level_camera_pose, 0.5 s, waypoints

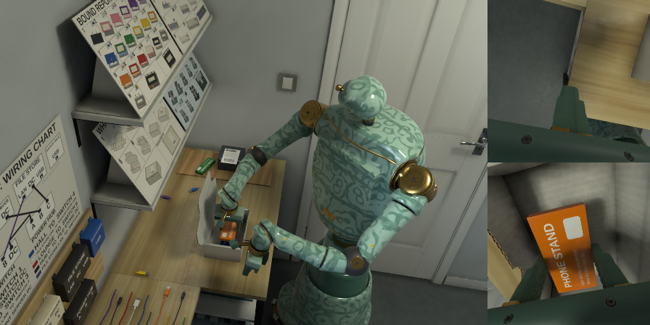R 5 1307 1271, 3 99 14, -99 1 15, 57. L 67 1237 998, -25 97 3, 16 1 99, 0. Base. Camera 1375, 3 61 79, 100 -5 0
R501827568503599514401501515057 L517809499475597503516501599000 B500500500

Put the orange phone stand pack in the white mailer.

R501837568502599514401500515048
